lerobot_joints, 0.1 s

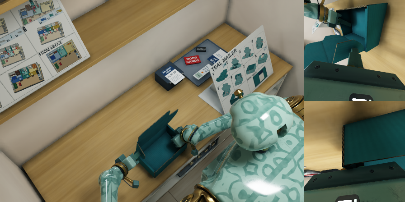R joints 32 21 -73 100 32 -95 101, 414 -61 25, 54 0 -84, -2 100 -1, 9. L joints 28 54 -50 100 120 -47 6, 427 164 134, 24 -82 -52, 35 57 -74, 0. Torso joints 463. Base. Camera -65 445 1365, 44 -35 -83, -67 -74 -5
{"right_j1.pos": 32.3, "right_j2.pos": 21.1, "right_j3.pos": -73.2, "right_j4.pos": 100.4, "right_j5.pos": 32.1, "right_j6.pos": -94.9, "right_j7.pos": 100.8, "right_grip.pos": 8, "left_j1.pos": 28.4, "left_j2.pos": 54.2, "left_j3.pos": -50.2, "left_j4.pos": 100.2, "left_j5.pos": 120.0, "left_j6.pos": -47.0, "left_j7.pos": 5.5, "left_grip.pos": 0, "t1.pos": 463.0, "forward.pos": 0.0, "left.pos": 0.0, "turn_left.pos": 0.0}

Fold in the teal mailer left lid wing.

{"right_j1.pos": 31.9, "right_j2.pos": 20.0, "right_j3.pos": -73.4, "right_j4.pos": 98.5, "right_j5.pos": 30.9, "right_j6.pos": -96.0, "right_j7.pos": 102.0, "right_grip.pos": 0, "left_j1.pos": 31.7, "left_j2.pos": 49.6, "left_j3.pos": -53.6, "left_j4.pos": 100.1, "left_j5.pos": 113.5, "left_j6.pos": -45.4, "left_j7.pos": 11.6, "left_grip.pos": 0, "t1.pos": 462.6, "forward.pos": -0.1, "left.pos": -0.1, "turn_left.pos": 0.0}
